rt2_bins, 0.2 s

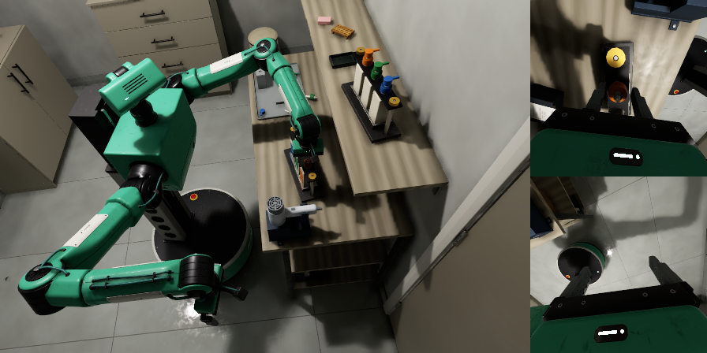R 403 -565 330, 0 0 -100, 0 -100 0, 110. L 618 13 175, -1 0 -100, -99 -13 1, 48. Base. Camera 650 -773 1250, -15 55 -82, 99 11 -10

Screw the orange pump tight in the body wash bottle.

0 128 128 128 128 128 128 0 128 129 128 128 128 128 189 128 128 128
